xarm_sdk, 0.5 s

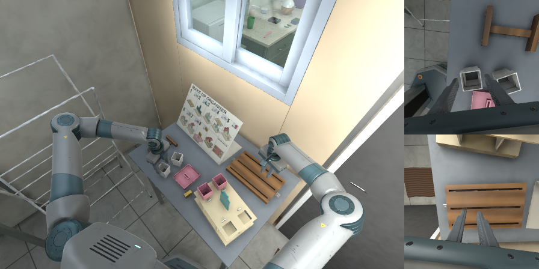R 704 -238 119, 1 0 -100, 52 86 0, 27. L 537 273 74, 0 -1 -100, 99 -10 0, 68. Base. Camera 111 -179 1088, 55 27 -79, 43 -90 -2
right.set_servo_cartesian([703.6, -237.8, 119.1, 179.9, 0.4, 149.0])
right.set_gripper_position(182)
left.set_servo_cartesian([537.1, 272.8, 73.7, -179.9, 0.3, 84.2])
left.set_gripper_position(451)
base.move(0.0, 0.0, 0.0)

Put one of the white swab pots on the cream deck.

right.set_servo_cartesian([703.4, -237.7, 119.2, 179.9, 0.4, 149.0])
left.set_servo_cartesian([536.1, 272.4, 62.2, -180.0, 0.3, 84.2])
